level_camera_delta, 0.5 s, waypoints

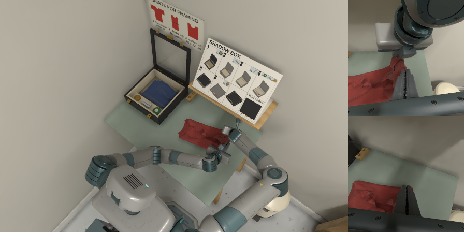R 228 1444 711, 1 81 59, 91 23 -33, 3. L 194 1413 590, 47 60 65, 84 -6 -55, 3. Base. Camera 1565, -8 87 49, 100 9 0

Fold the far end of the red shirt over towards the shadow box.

R460470520500498502497 L440460530499500500499 B501500500
